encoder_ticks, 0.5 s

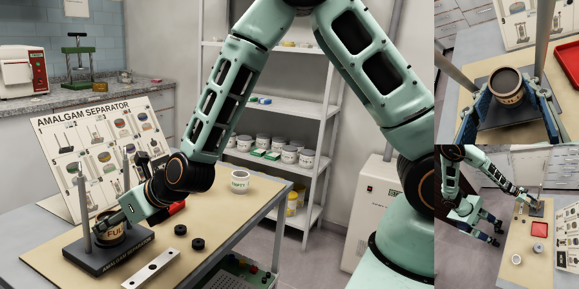R joints -17 36 14 124 42 -36 -27, 587 208 85, 76 6 -64, 8 -100 0, 57. Torso joints 388. Base. Camera 25 579 502, 57 -75 -33, -79 -61 4
1859,2453,2212,3458,2531,1634,1739,57,388,0,0,2048

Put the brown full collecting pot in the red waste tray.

1838,2376,2222,3542,2567,1616,1749,47,388,0,0,2048
